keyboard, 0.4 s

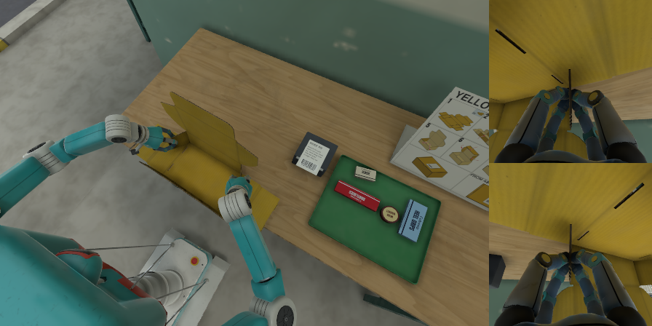R -43 769 246, 1 83 56, -66 -41 63, 2, tips 0 -8 122, 8 0 122, 0 7 122, -8 0 122. L -298 781 412, 48 85 23, -85 39 35, 2, tips 0 7 123, 9 0 123, 0 -8 122, -7 0 124. Base. Camera 1632, -3 92 38, 100 4 0

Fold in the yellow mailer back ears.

R> a17 r1 w4 k2 e16 x2 L> d10 s14 q16 j2 x2 ring -1 0 -1
